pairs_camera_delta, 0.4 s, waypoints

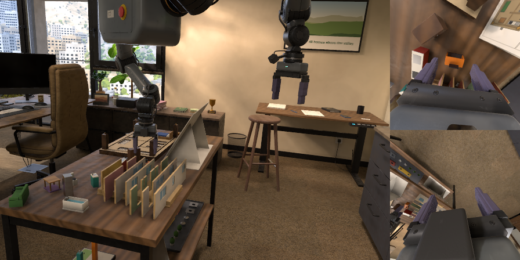R 324 -111 1057, -5 97 25, 63 23 -74, 94. L -226 94 1383, -5 97 26, 100 5 1, 78. Base. Camera 544, 5 -97 -25

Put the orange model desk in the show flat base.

R: position x=+0 y=+0 z=+0 rotation rx=+0.1 ry=+0.0 rz=+0.0 | L: position x=-4 y=+57 z=+4 rotation rx=-0.2 ry=+0.9 rz=+0.1
